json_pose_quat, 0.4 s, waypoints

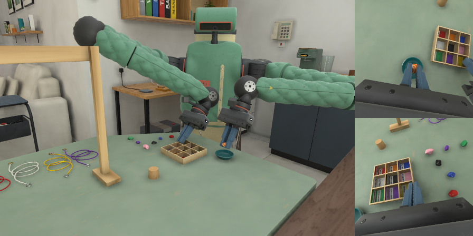R 567 -103 24, 55 -45 -71, -63 -77 0, 2. L 632 61 48, 36 -30 -88, -64 -77 0, 11. Camera 1390 5 373, -94 -14 -30, -15 99 1
{"right": {"position": [0.567, -0.103, 0.024], "rotation": [0.129, 0.870, -0.310, 0.360], "gripper": 0.002}, "left": {"position": [0.632, 0.061, 0.048], "rotation": [0.083, 0.914, -0.327, 0.227], "gripper": 0.011}}

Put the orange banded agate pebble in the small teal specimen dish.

{"right": {"rotation": [0.129, 0.871, -0.310, 0.359], "gripper": 0.000}, "left": {"position": [0.633, 0.059, 0.025], "rotation": [0.080, 0.912, -0.332, 0.228], "gripper": 0.000}}
